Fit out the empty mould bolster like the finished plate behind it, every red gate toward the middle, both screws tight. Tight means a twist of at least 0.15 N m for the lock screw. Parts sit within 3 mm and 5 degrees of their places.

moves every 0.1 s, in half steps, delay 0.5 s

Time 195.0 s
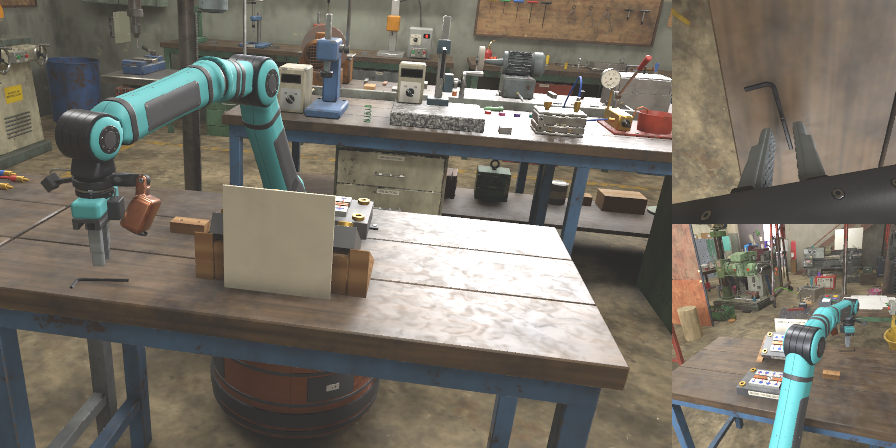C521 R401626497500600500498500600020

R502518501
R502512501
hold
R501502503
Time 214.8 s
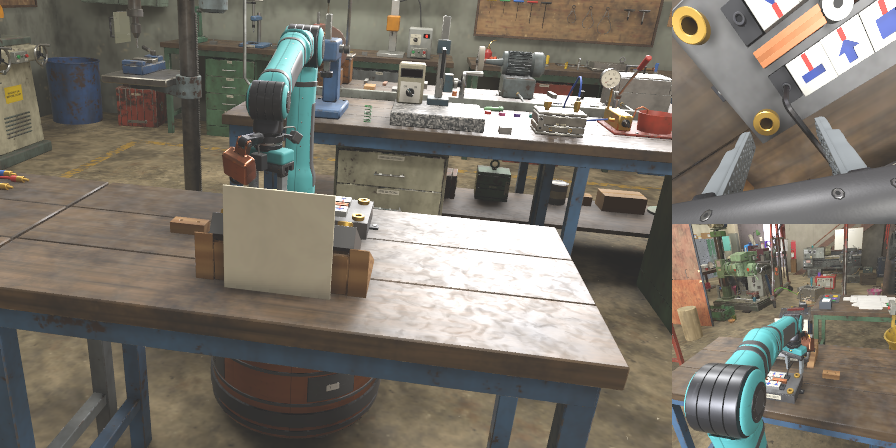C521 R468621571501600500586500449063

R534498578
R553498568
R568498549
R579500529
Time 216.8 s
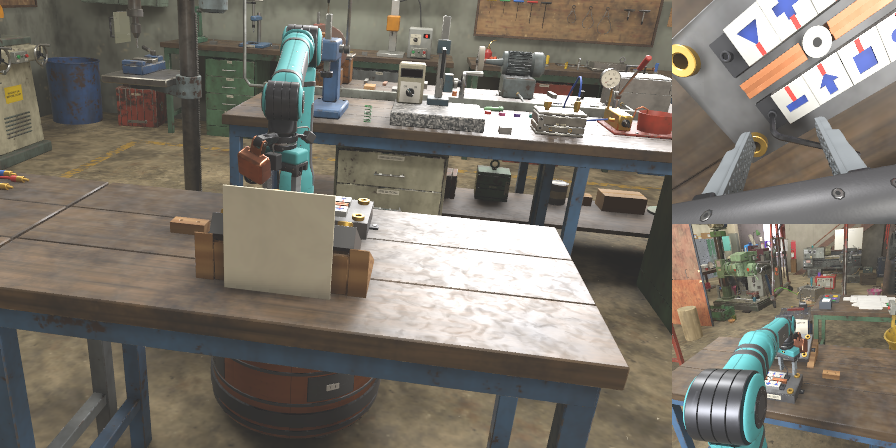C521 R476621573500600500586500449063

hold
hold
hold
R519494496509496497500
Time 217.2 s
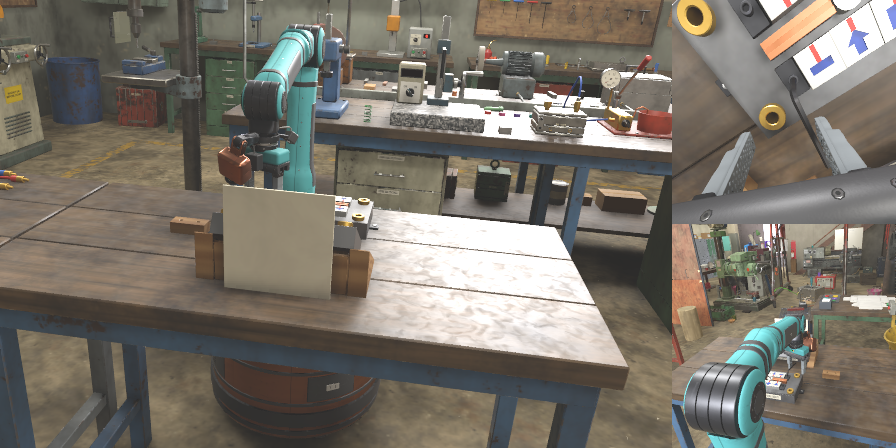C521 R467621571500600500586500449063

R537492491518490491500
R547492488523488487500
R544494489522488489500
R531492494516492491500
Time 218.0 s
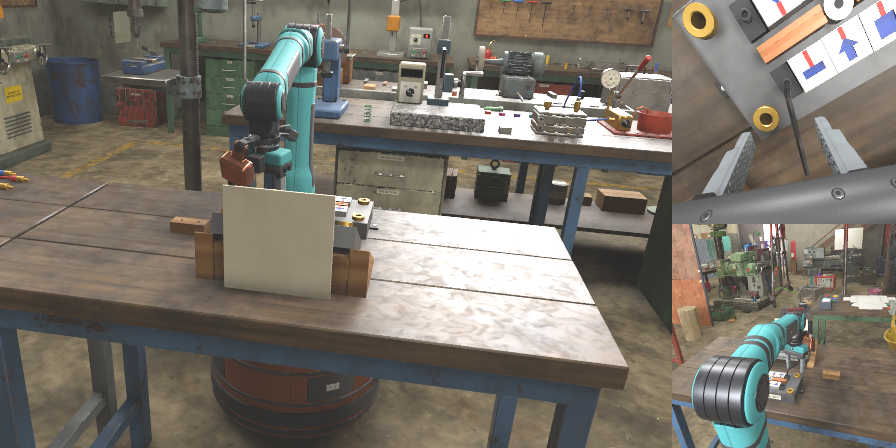C521 R470620570504599509588500453063

R499498502500500500460
R499498502500500500460
R501498503500500500477
hold
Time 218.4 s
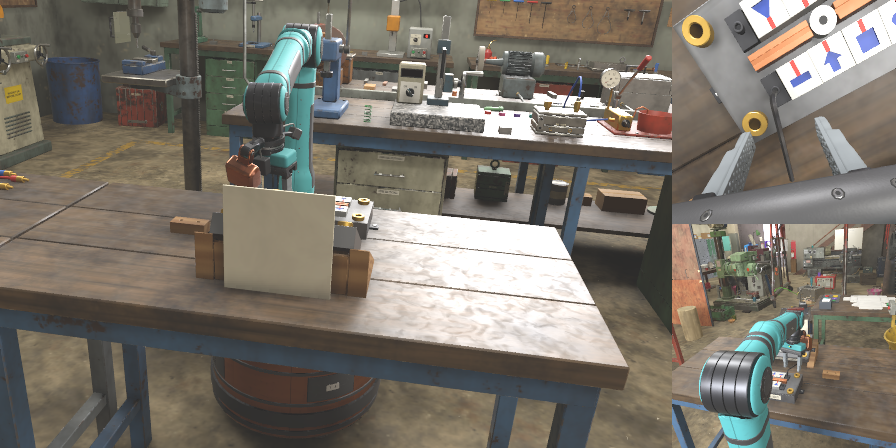C521 R473619569507599514590500455063

hold
hold
R501494506487500505500
R500490507475502512500
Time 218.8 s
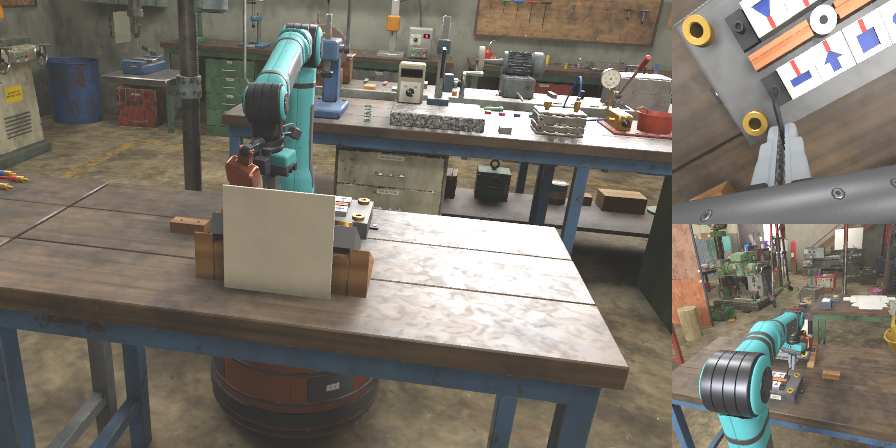C521 R473619569507599514589500455004

R499488509474510514500
R496490509481522511500
R492494512491532506500
R489496512496542502500
R488498514499546502500
R488498514500548500500
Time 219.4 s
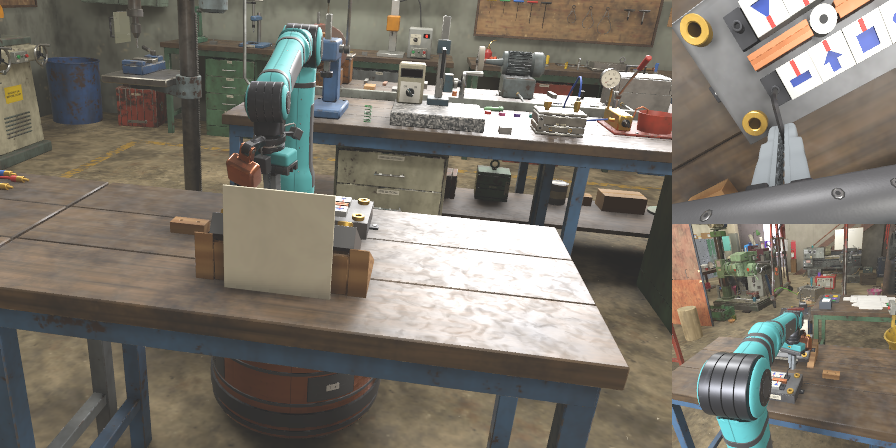C521 R473619569504599509589500455004

R490498515500546500500
R490498515500546500500
R492498516500546500500
R492498516500548500500
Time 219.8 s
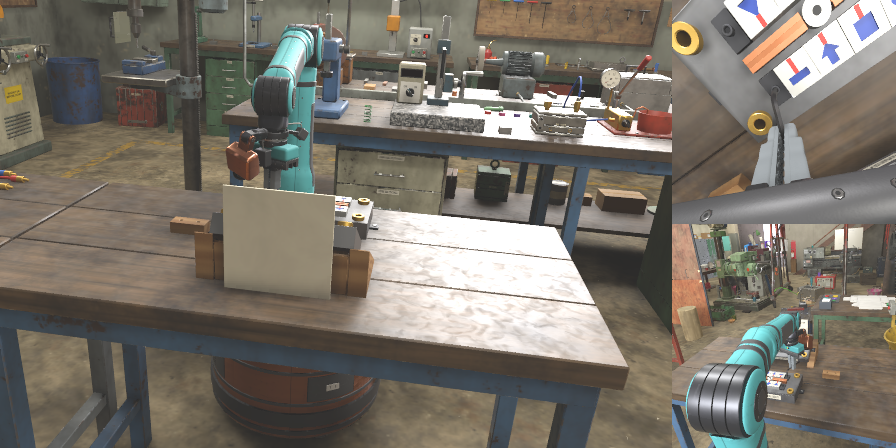C521 R472618571500600500582500442004

R493498517502548501500
R493498517503548499500
R495498518503548499500
R495498518501548498500
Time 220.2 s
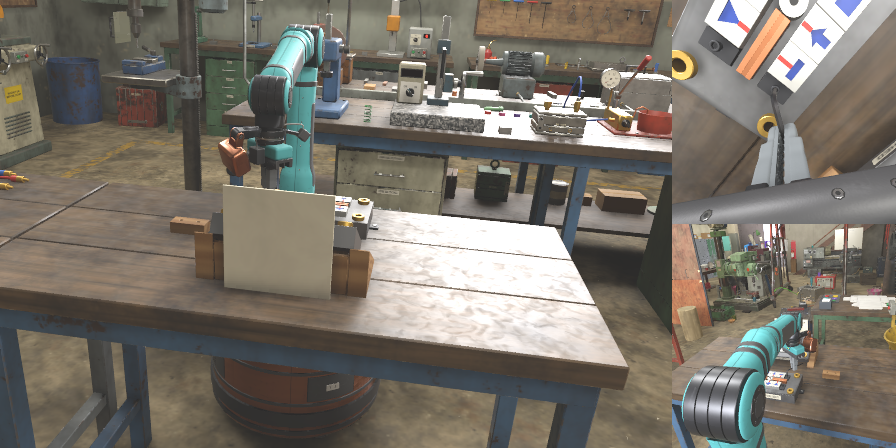C521 R470618572500600500564500423004

R497498519500550500500
R498498521500548500500
R499498519500544500500
R499498516502538501500
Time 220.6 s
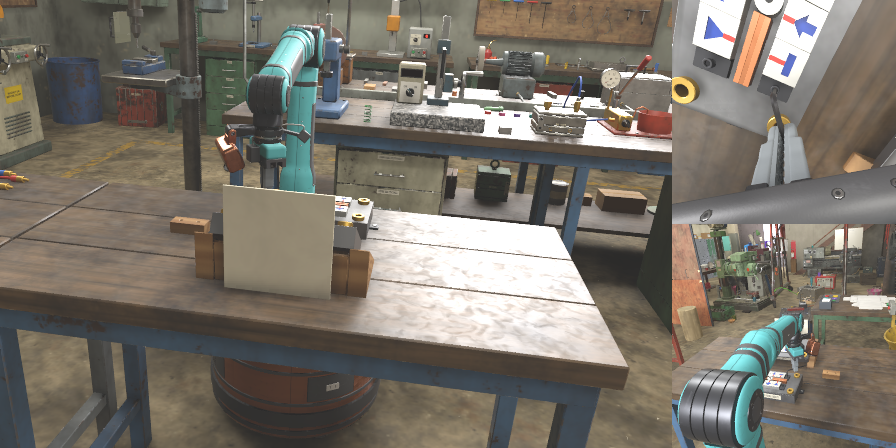C521 R469618575500600500542500409004

hold
R502498508502514501500
R501498506
R501498506500504500500
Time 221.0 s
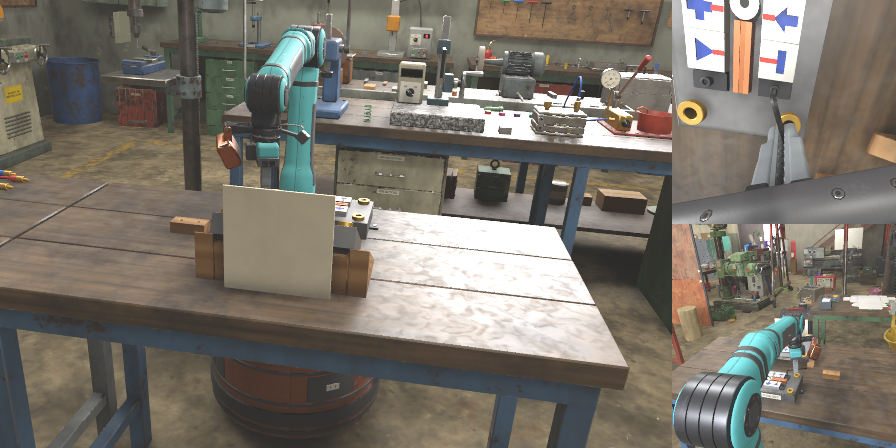C521 R468618577500600500516500401004

hold
hold
R501498498500488500500
R502494494500474500500
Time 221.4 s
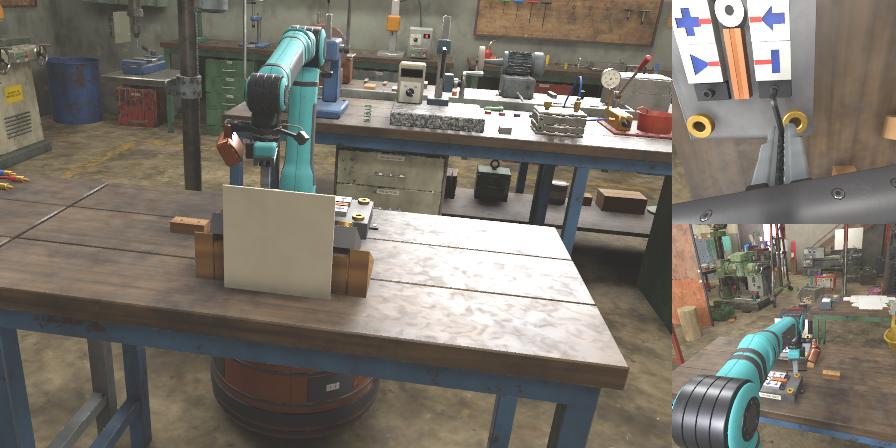C521 R468618579500600500501500400004

R503480495500470500500
R506462499500468500500
R513454506501456498500
R519456511500436500500
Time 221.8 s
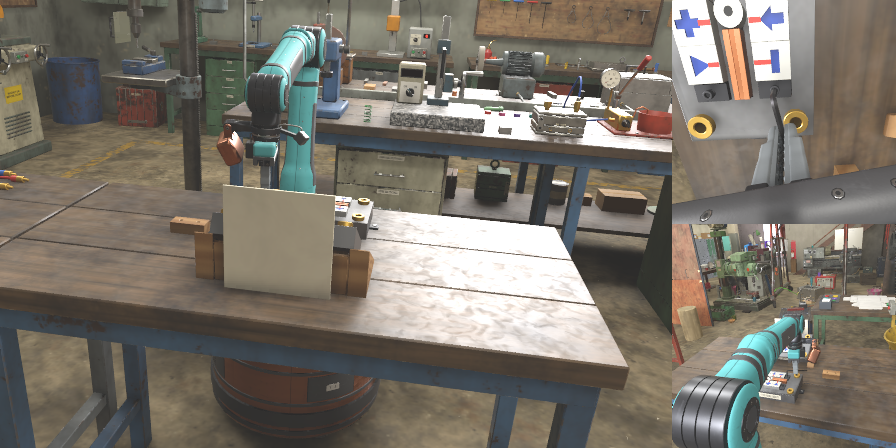C521 R468618579500600500500500400004

R524470514500422500500
R526482515500418500500
R528490516500416500500
R528494516500414500500
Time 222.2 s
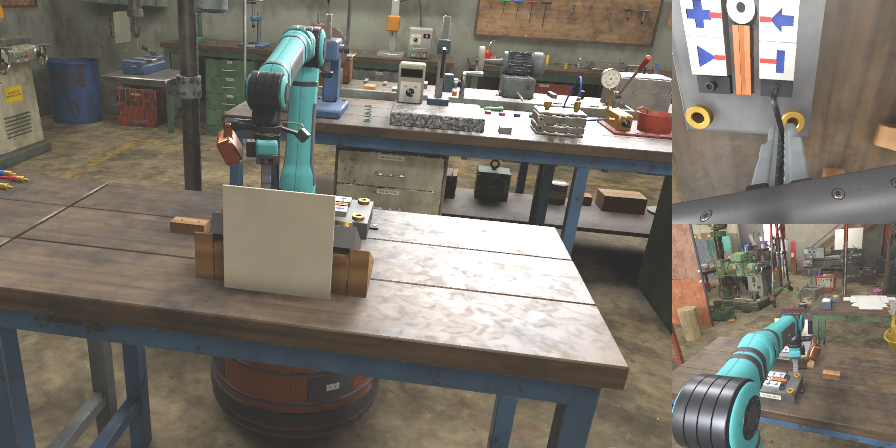C521 R468616578500600500514500401004

R529496517500410500500
R528496519500408500500
R529496517500408500500
R529496517500410500500
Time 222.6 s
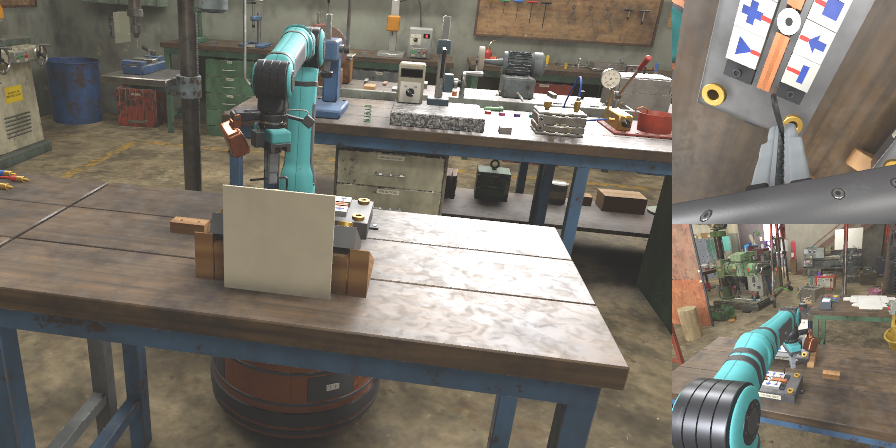C521 R472610580500600500550500413004

R526496515501420498500
R524496514501428498500
R522500515501430498500
R523504516498428499500
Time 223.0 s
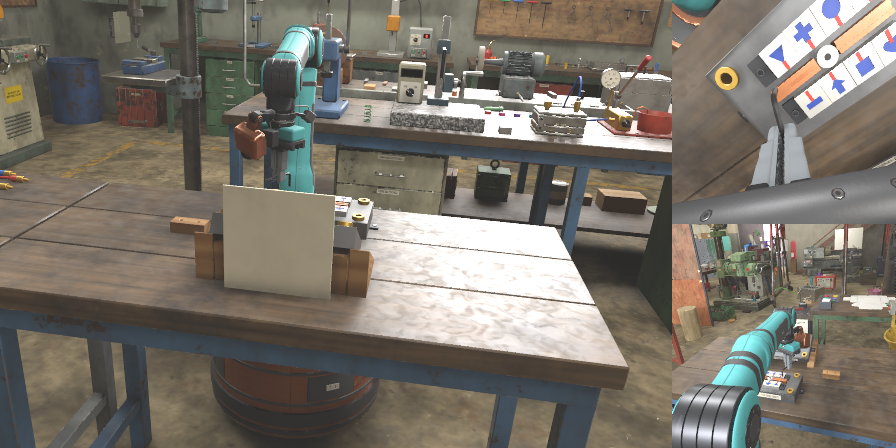C521 R476610582499600500585501448004

R520516513498436499500
R517524511500450500500
R510524507500470500500
hold
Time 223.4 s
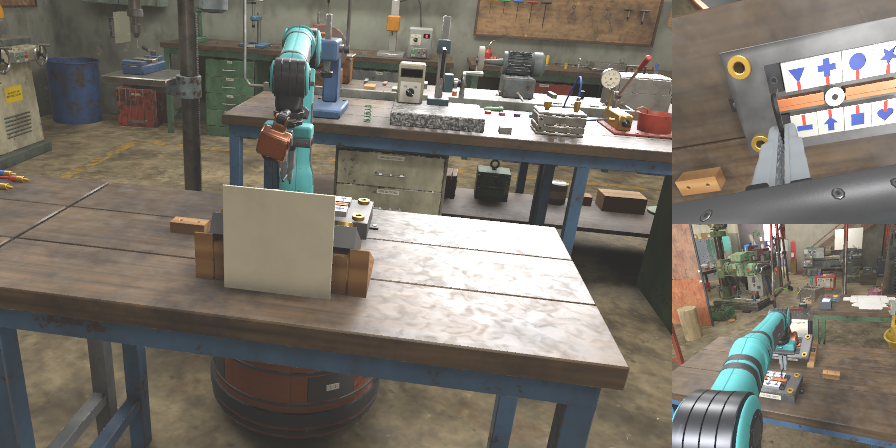C521 R480610584499600500600501492004

hold
hold
hold
R502502501500496500500
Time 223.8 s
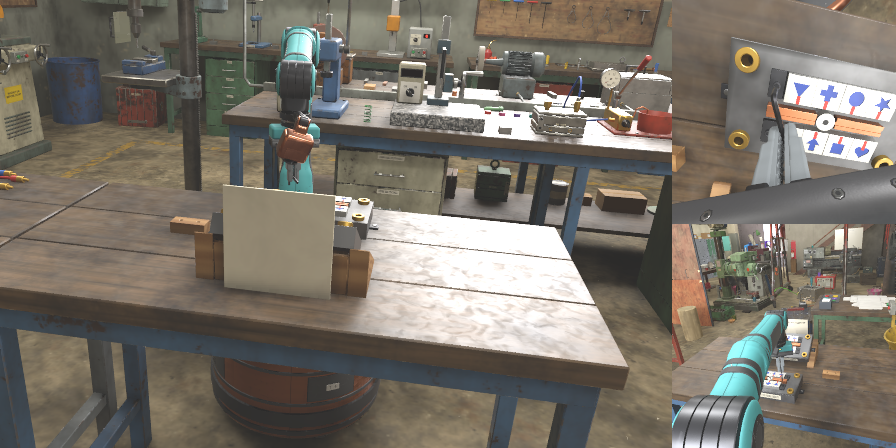C521 R484612586500600500596500528004

R504506501500492500500
R504510501500486500500
R506510502500484500500
R505508503500484500500
R505506503500486500500
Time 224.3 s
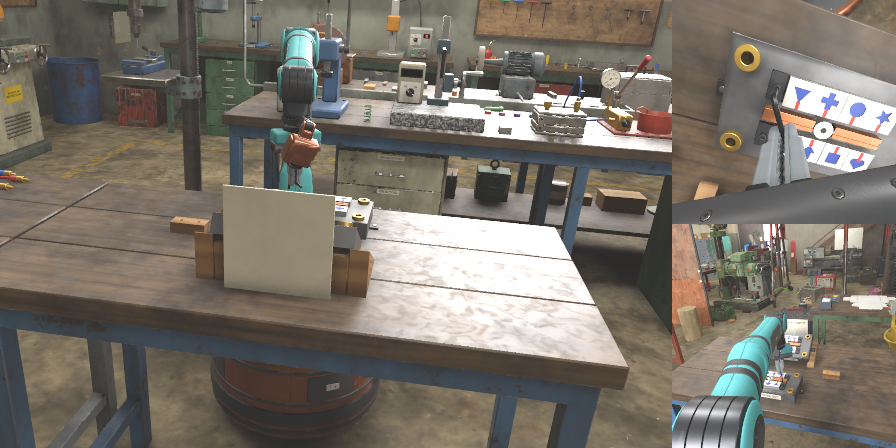C521 R484614587500600500594500534004

R503504502500492500500
R502502501500502500500
R496502499500516500500
R492502497498528499500
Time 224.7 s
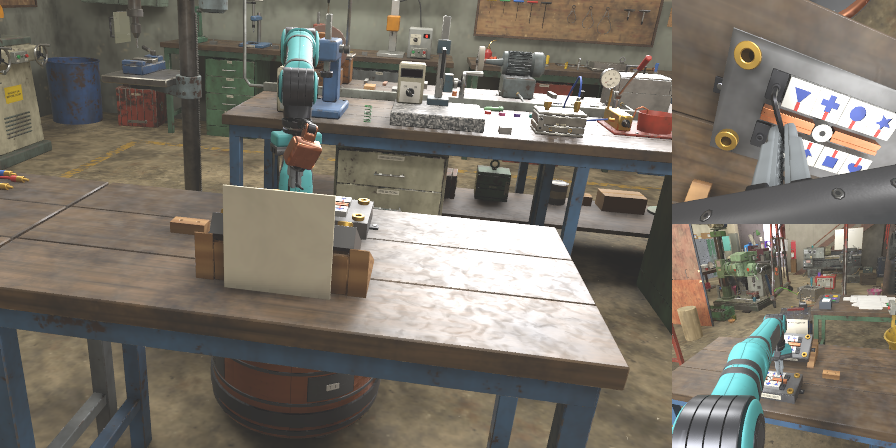C521 R485615586500600500592500540004

R488502497498536499500
R487500498498534499500
R493498500500518500500
R499498502499500502500
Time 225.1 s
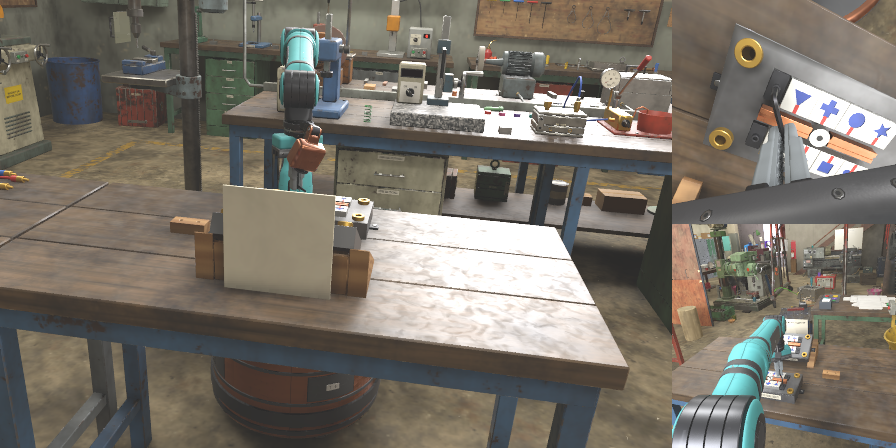C521 R485616587500600500589500545004

R504498505499486502500
R507498504499482502500
R504500505500486500500
R502500504
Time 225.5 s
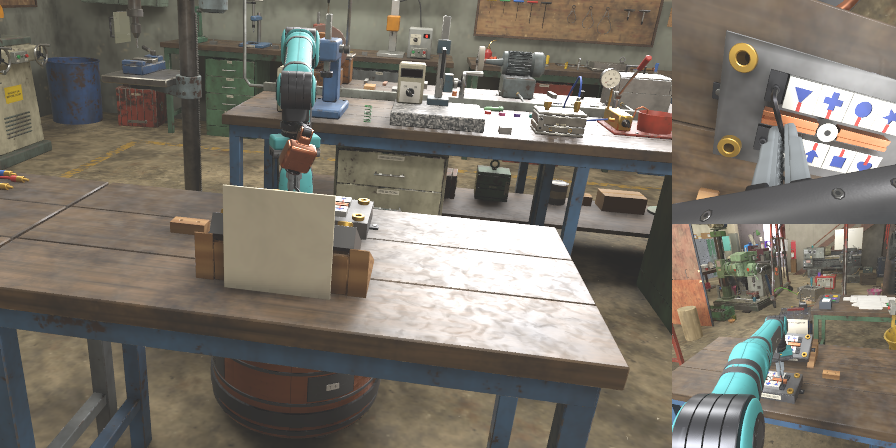C521 R484617586500600500596500529004

hold
hold
R501498503500500500540
R501498503500500500540
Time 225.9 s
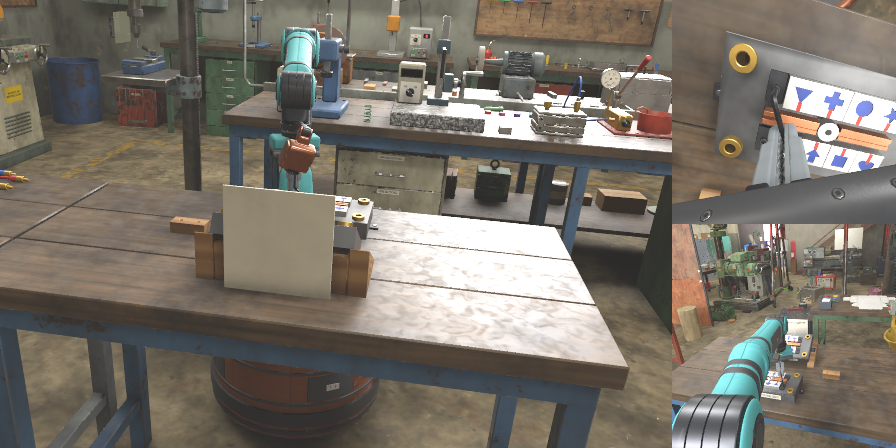C521 R484617586500600500595500531004

R501498503500500500540
R501498503500500500530
hold
hold
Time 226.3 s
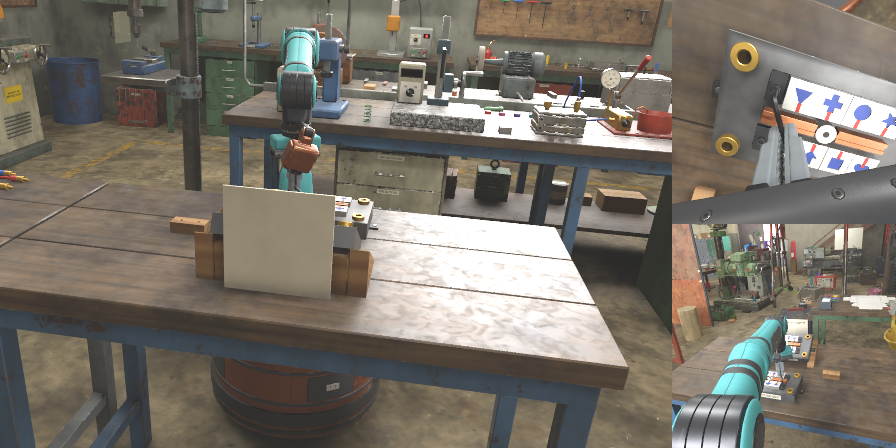C521 R484617586500600500594500535004

R498500499500498500500
R491506489500490500500
R484512477500480500500
R482514473500476500500
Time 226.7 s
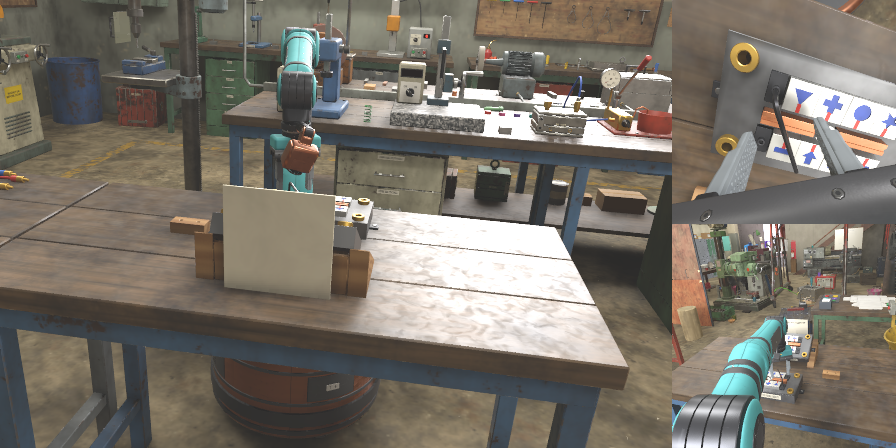C521 R484617586500600500594500535063

R482512476500480500500
R488506485499486502500
hold
hold
hold
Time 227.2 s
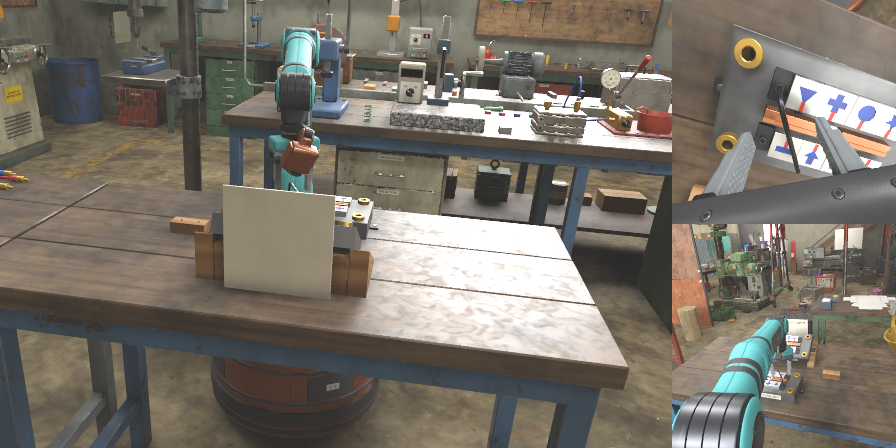C521 R483618585500600500592500539063

hold
R492498497
R484498492
R468498486
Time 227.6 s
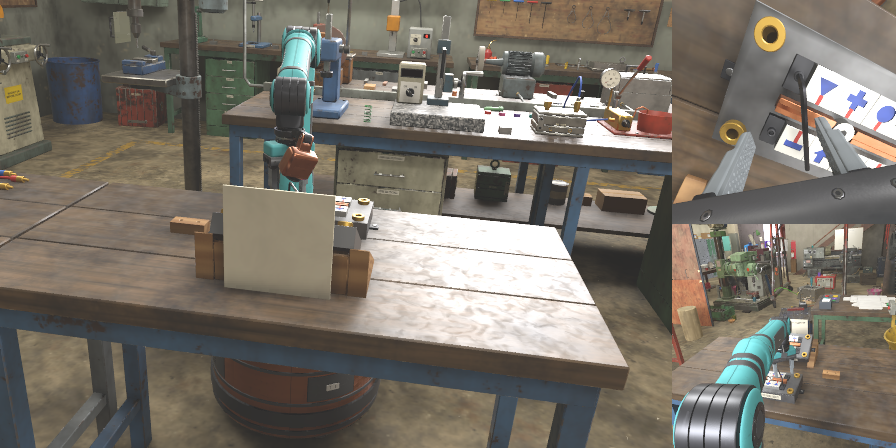C521 R481619582500600500588500547063

R454498486
R438498495
R425498507
R423498525500500500500
R426498544
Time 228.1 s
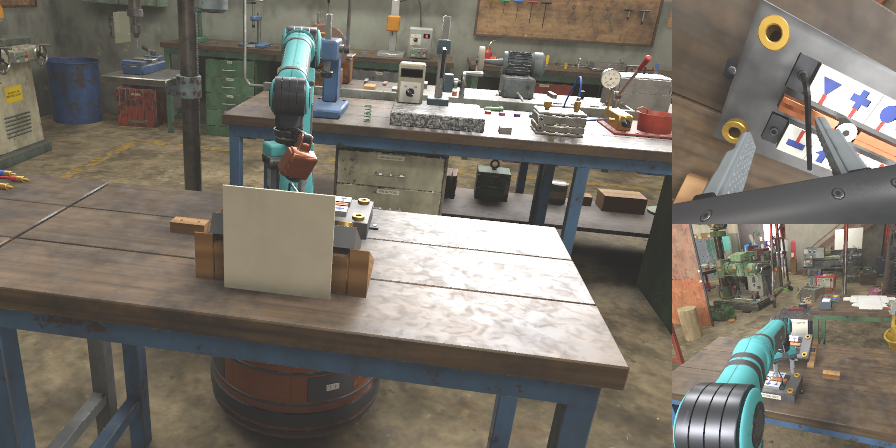C521 R480619581500600500588500548063

R443498563
R460498577
R484498584
R507498587
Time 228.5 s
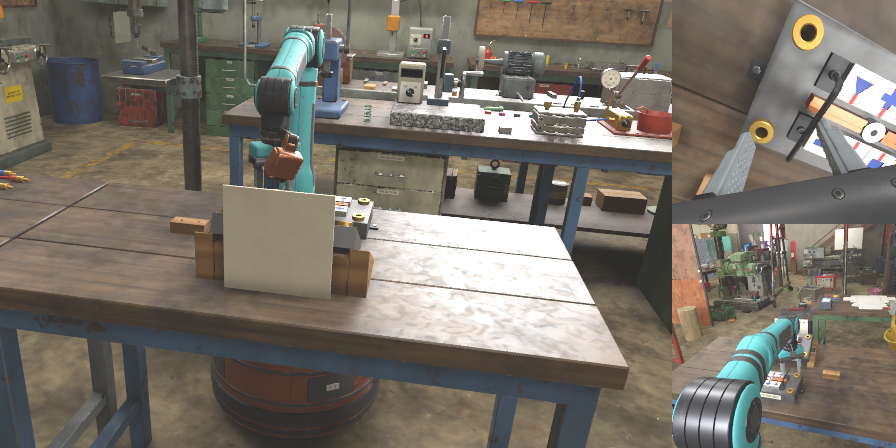C521 R471619579500600500588500548064

R531498579
R549498570500500500500
R567498550
R579500534
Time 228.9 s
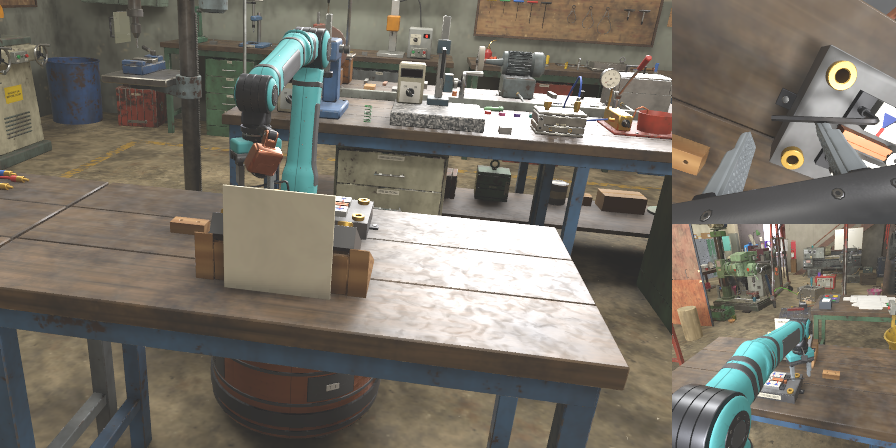C521 R461620587500600500588500548064

R584500508
R584498487
R575498464
R564498444
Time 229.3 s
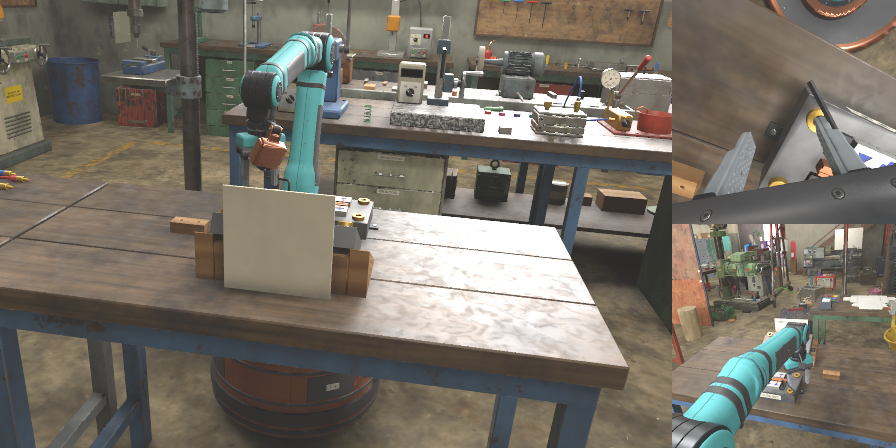C521 R464619600500600500588500547063

R544498428
R523500419
R498500417
R476500421
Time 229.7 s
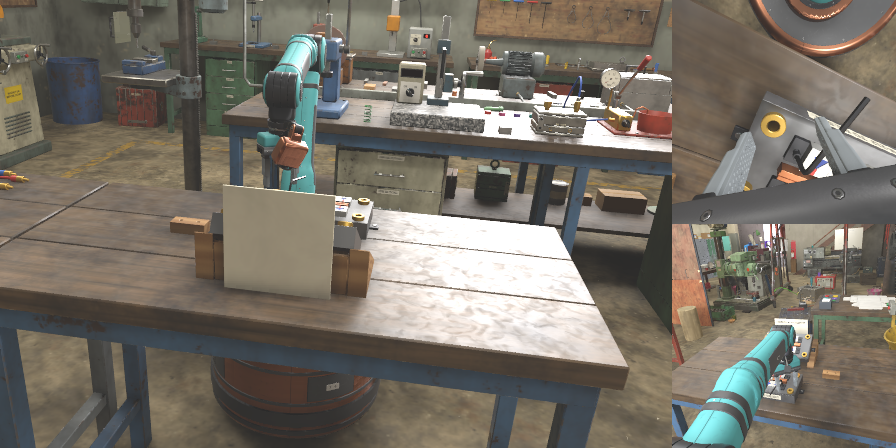C521 R477620603499600500588501547063

R454498433
R437498447
R424498470
R417498490
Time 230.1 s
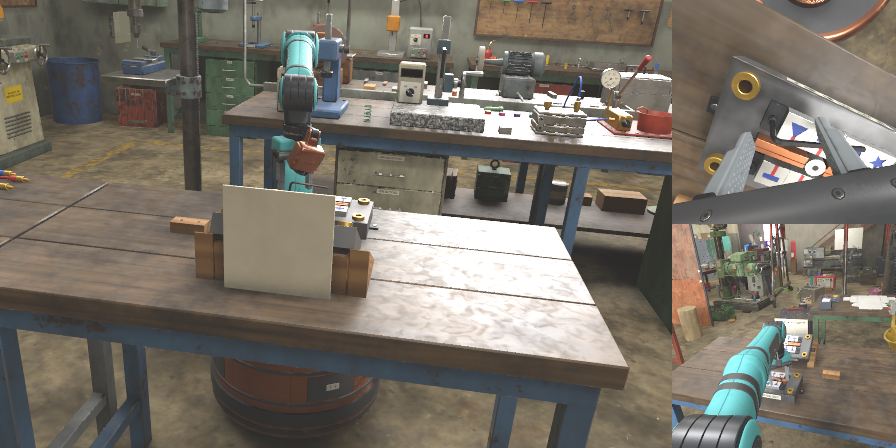C521 R485620593500600500588500547063

R418498514
R423498535
R436498556
R452498571
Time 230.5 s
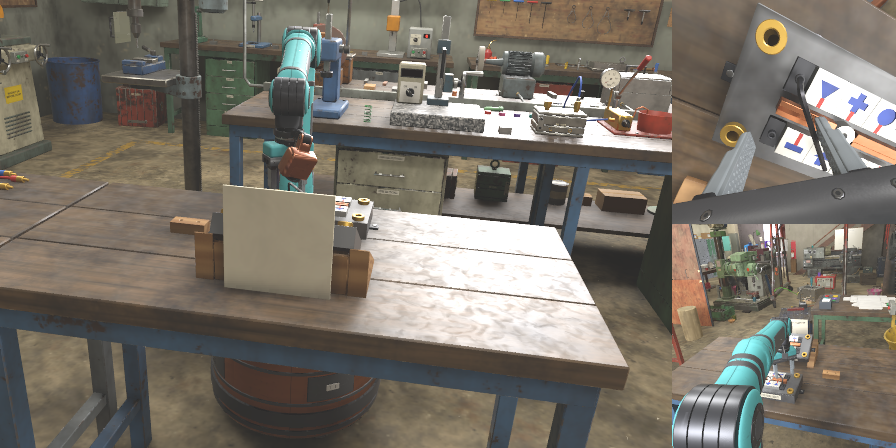C521 R479620581500600500588500548064

R476498582
R497498587
R522498582
R542498574
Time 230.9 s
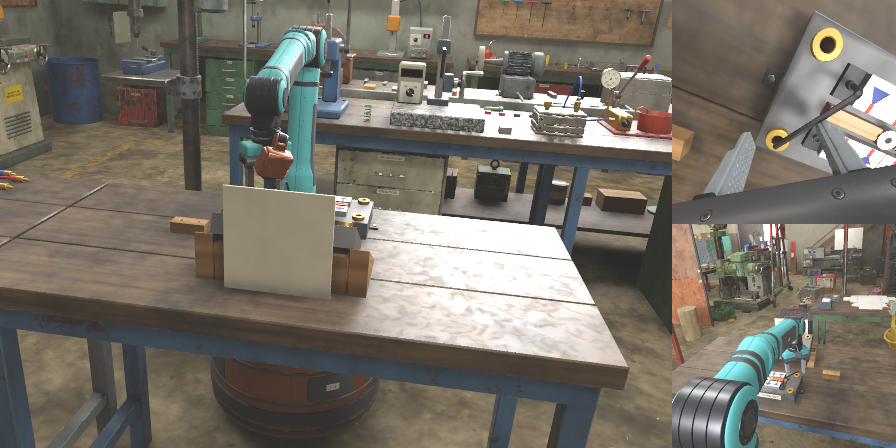C521 R466620581501600500588499547064

R562498559
R576500542
R583500517
R583498496
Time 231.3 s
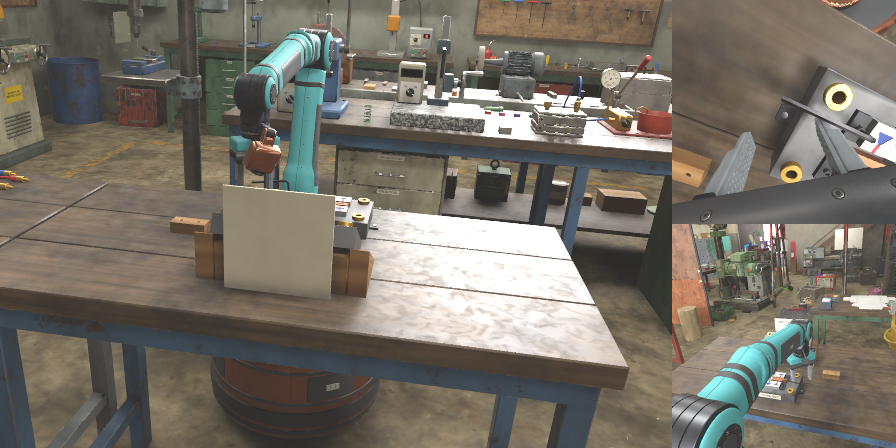C521 R461620593501600500588500547063

R578498471
R569498452
R552500434
R533500423
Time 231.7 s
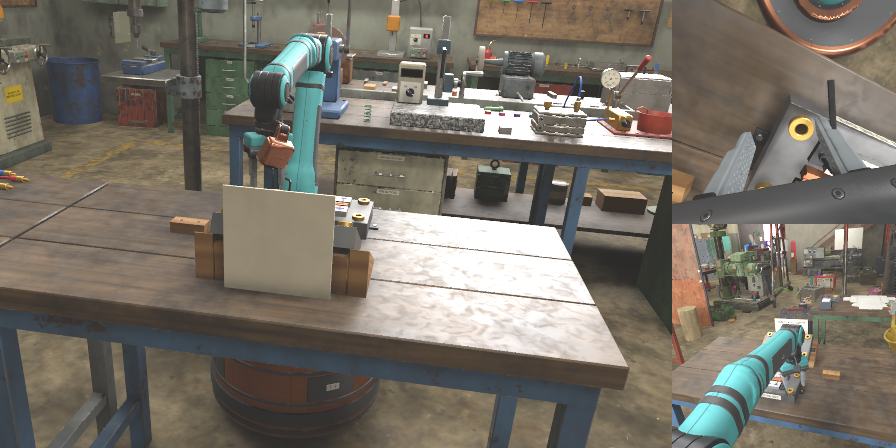C521 R469620603500600500588500547063

R507500418
R486498418
R462498428
R442498439
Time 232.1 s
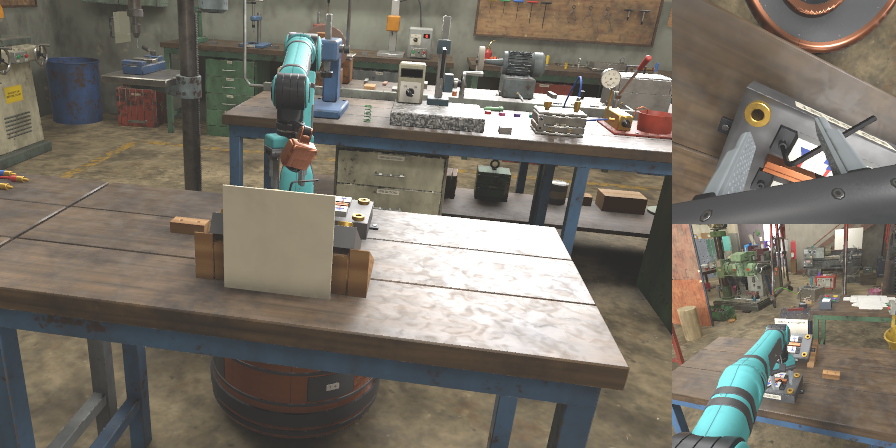C521 R481620600499600500588501547063

R428498461
R419498481
R416498506
R419498527
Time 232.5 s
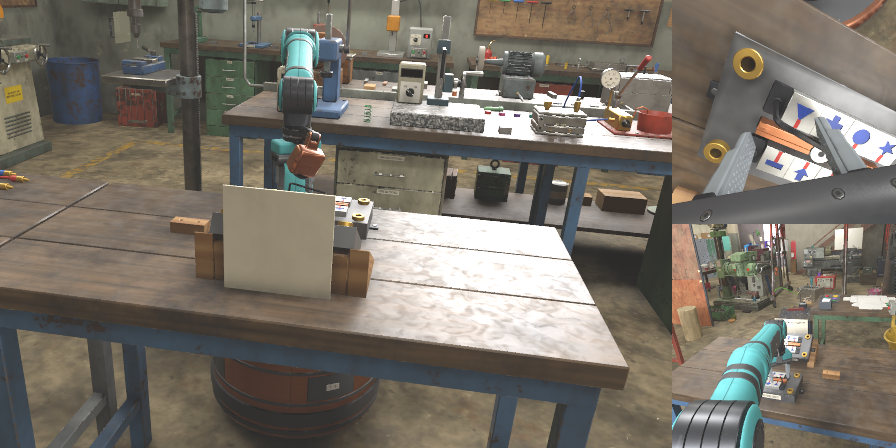C521 R484620588500600500588500547063

R430498549
R445498567
R468498580
R488498586
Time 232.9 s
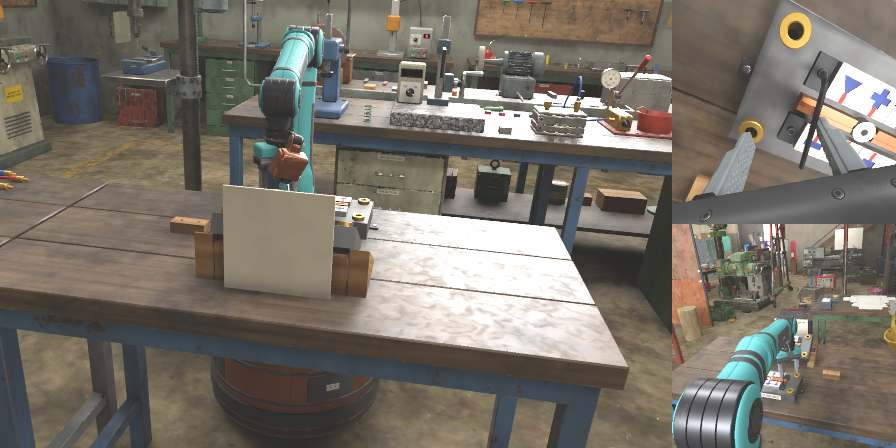C521 R474620579501600500588499547064

R513498584
R534498578
R556500564
R571500548
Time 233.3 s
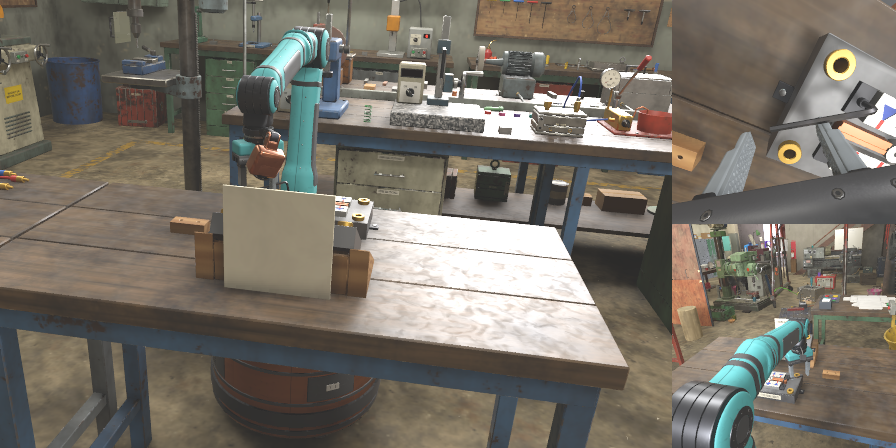C521 R462620585501600500588499547063

R581498526
R584498504
R581498480
R573500460
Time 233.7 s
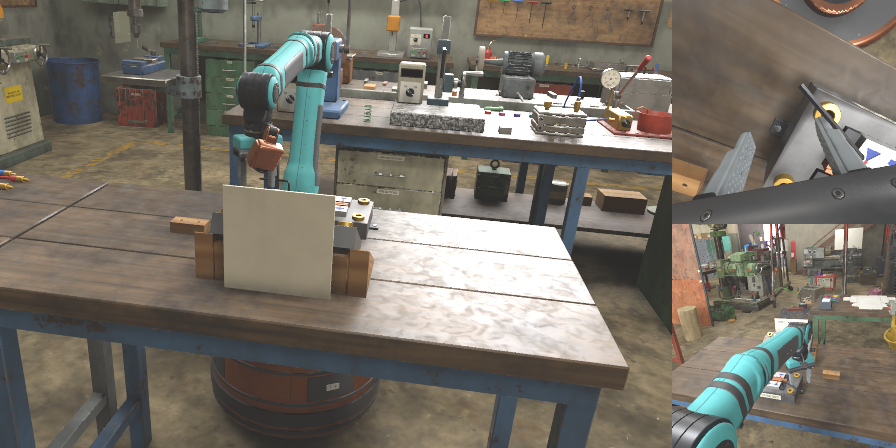C521 R462620598500600500588500547063

R558500440
R540498426
R517498417
R496498417
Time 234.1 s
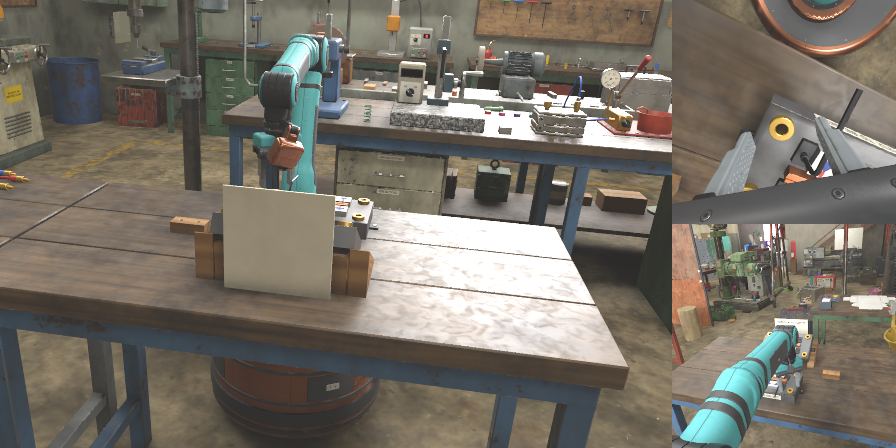C521 R474620604500600500588501547063

R478498429
R468500444
R465498462
R471498475
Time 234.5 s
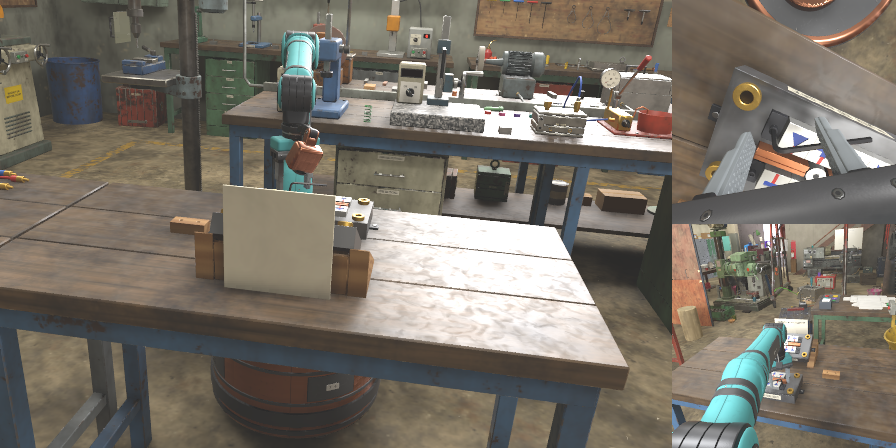C521 R484620596500600500588500547063

R480498487
hold
R496498499
hold
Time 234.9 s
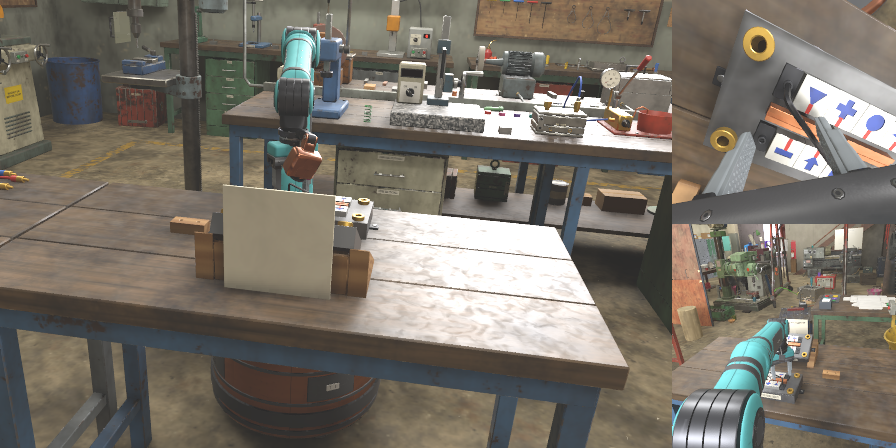C521 R482620583500600500588500547064

hold
hold
R491498499
R482498495
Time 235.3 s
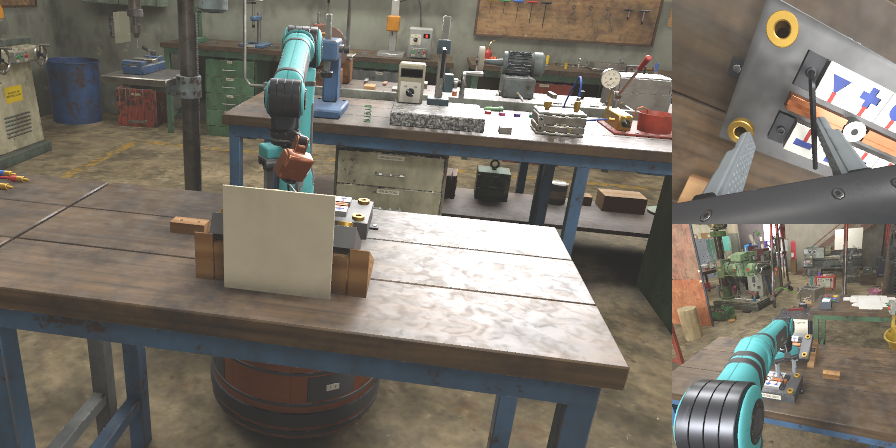C521 R479620580500600500588500547064

R466498494
R452498496
R437498511
R428498524
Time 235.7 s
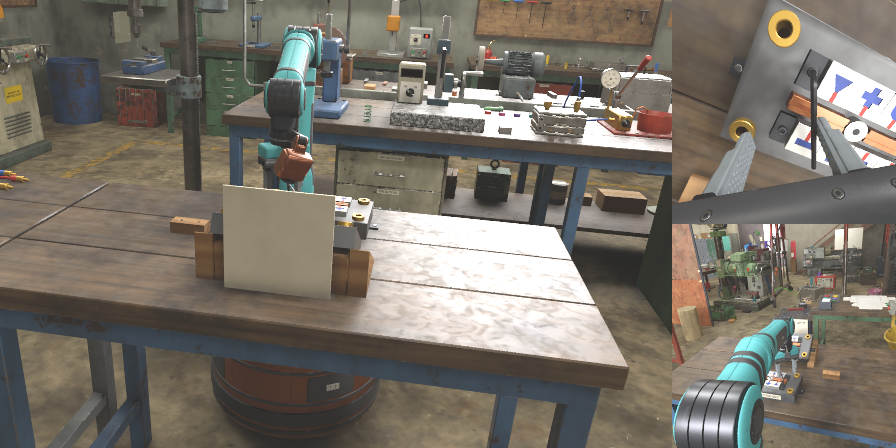C521 R478620580500600500588500547064

R429498544
R440498561
R460498574
R480498583
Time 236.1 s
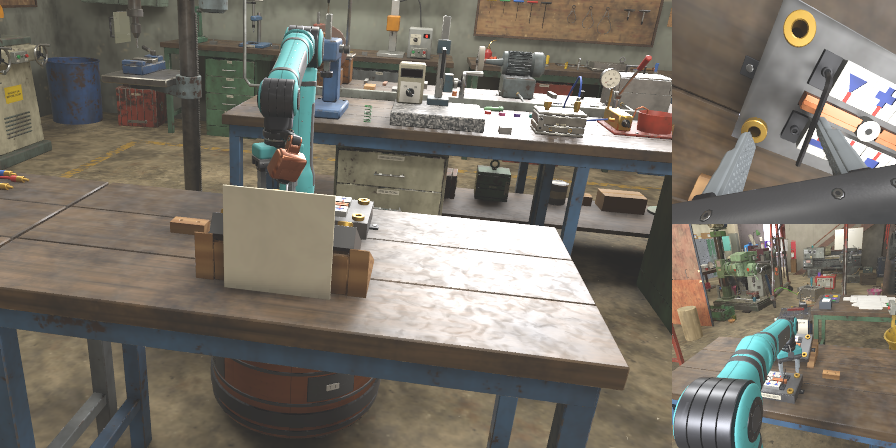C521 R475620579500600500588500547064

R505498585
R526498583
R548498571
R564498555
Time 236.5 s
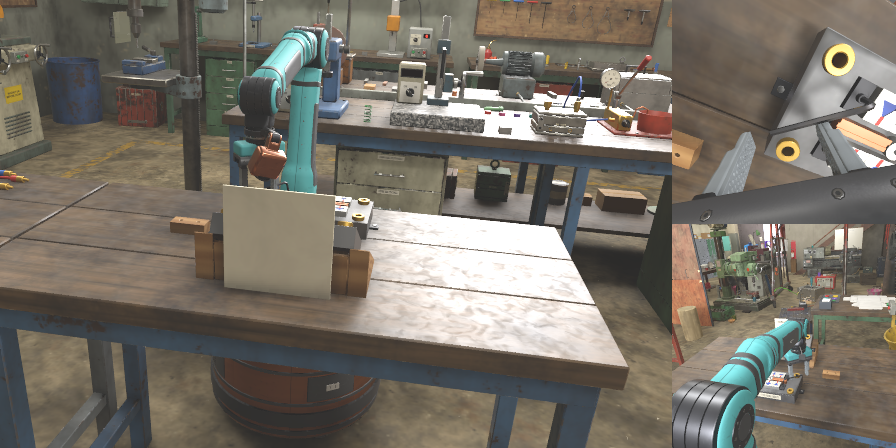C521 R463620584501600500588499547064

R579500534
R583500513
R583498488
R577498468
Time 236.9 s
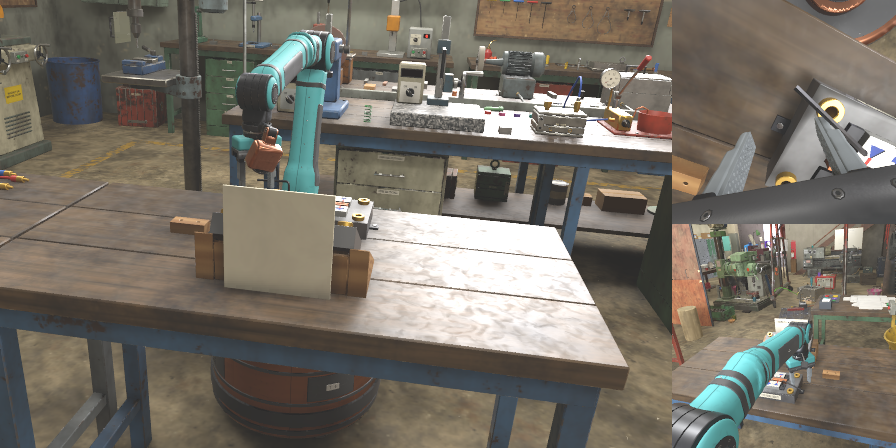C521 R462620597500600500588500547063

R564498444
R547500430
R525500420
R503500417
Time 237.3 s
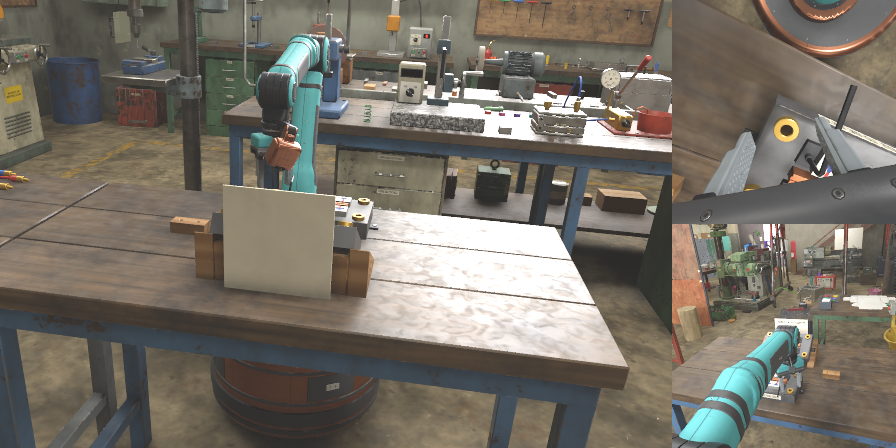C521 R473620604500600500588501547063

R479498421
R459498429
R438498446
R425498464
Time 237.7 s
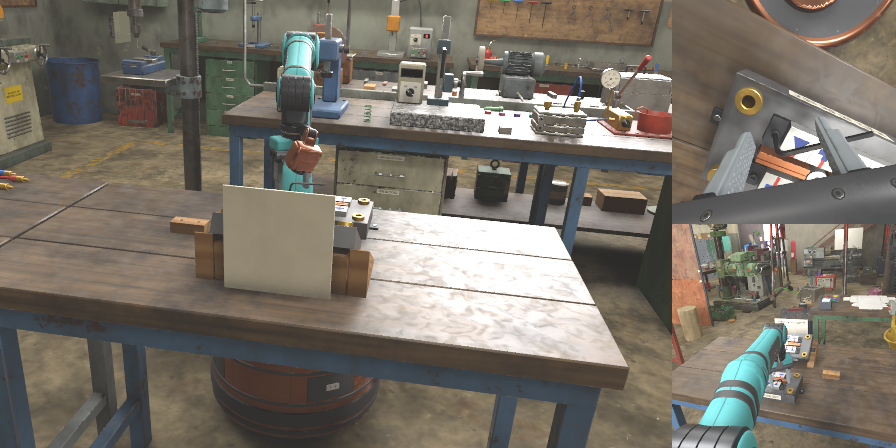C521 R484620597500600500588500547063

R416498489
R416498510
R423498535
R434498554
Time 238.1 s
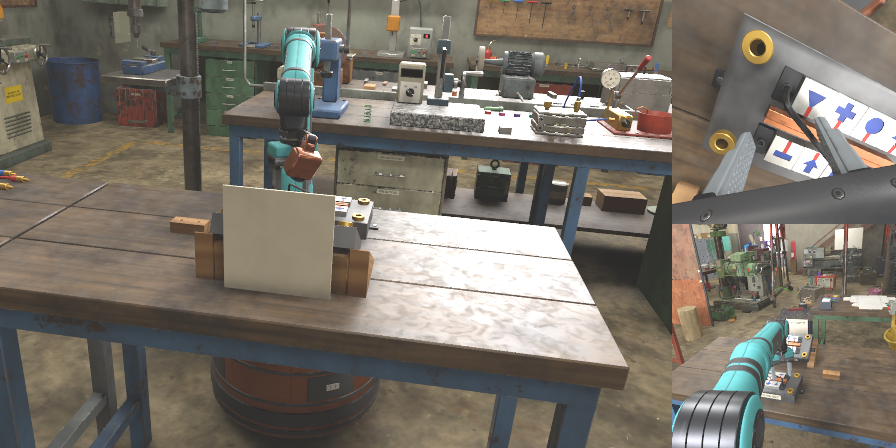C521 R482620584500600500588500548064

R452498571
R469498581
R495500586
R518498584
